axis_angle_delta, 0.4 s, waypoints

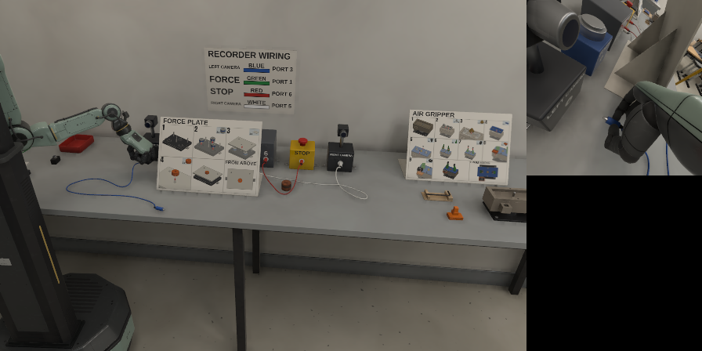R 300 -377 865, 11 16 -98, -17 -97 -18, 1, tips 22 40 128, 25 67 130, 8 53 76, -13 51 68. Base. Camera -1243 -957 1720, 86 3 -51, 3 -100 0

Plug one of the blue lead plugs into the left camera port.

position: 0.6 -0.3 -0.6; rotation: -0.15 -0.34 0.93 1.7; gripper: 0.0; thumb: 0.1 0.7 -0.3; index: 0.1 -0.8 -0.4; middle: 0.0 0.0 0.0; ring: 0.0 0.0 0.1
